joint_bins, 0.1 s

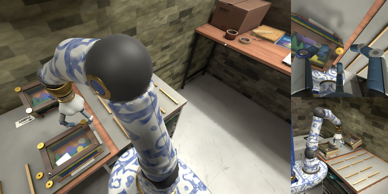R joints -16 10 2 114 0 56 108, 426 118 125, 0 0 -100, 0 -100 0, 62, tips 0 -39 142, 34 20 143, -34 20 142. Torso joints 543. Base. Camera 0 103 662, 50 -40 -77, -63 -78 0

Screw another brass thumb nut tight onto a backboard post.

128 128 128 128 128 128 128 250 128 128 128 132 131 127 124 130 126 128 128 128 128
